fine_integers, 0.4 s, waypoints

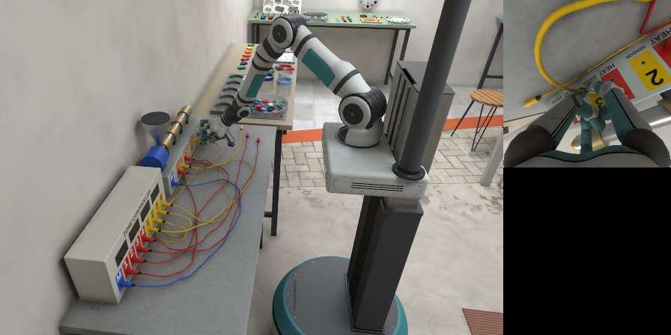R 664 -309 46, 71 -1 -71, 71 -1 71, 38, tips 0 28 100, 9 -2 147, 15 20 106, -17 21 107, -9 -2 146. Base. Camera 290 1096 872, 9 -82 -56, -99 -11 0
66434,-30861,4621,17668,17500,7190,3758,0,2815,10009,870,-189,14684,1537,2043,10614,-1665,2081,10729,-879,-169,14650,0,0,0

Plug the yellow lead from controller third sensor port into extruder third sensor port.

67893,-30858,4853,17653,17490,7205,3773,0,2782,10016,-1196,48,13309,1523,2039,10599,-1628,2154,10786,1218,60,13253,-17,0,-6
